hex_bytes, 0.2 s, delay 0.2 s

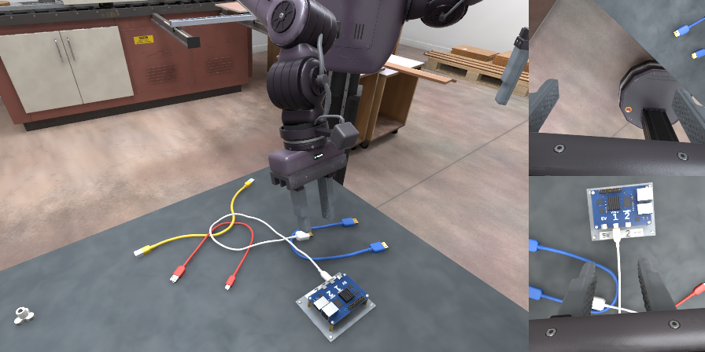R 86 350 374, 19 94 -28, -82 0 -58, 40. L 391 164 409, 0 100 0, -95 0 30, 110. Camera 480, 1 58 81, 100 -1 0

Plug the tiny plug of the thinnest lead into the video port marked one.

done
